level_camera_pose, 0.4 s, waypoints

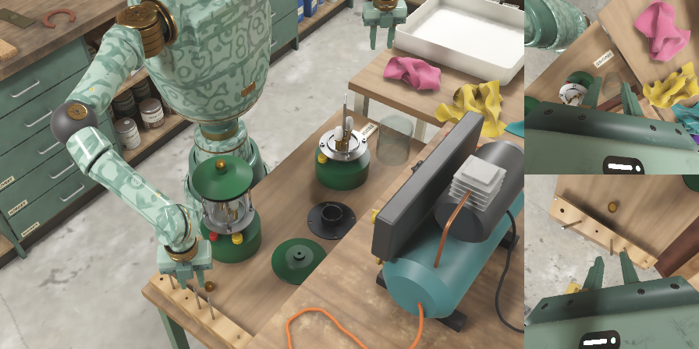R -225 1062 700, 1 100 1, 100 -1 8, 29. L 277 902 1360, 0 100 0, 100 0 1, 35. Base. Camera 1209, -5 72 69, 100 6 0
R444765425501600501600499508029 L569725590500600500600500501035 B500500500

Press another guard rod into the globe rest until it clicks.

R444775426501600500600499508029
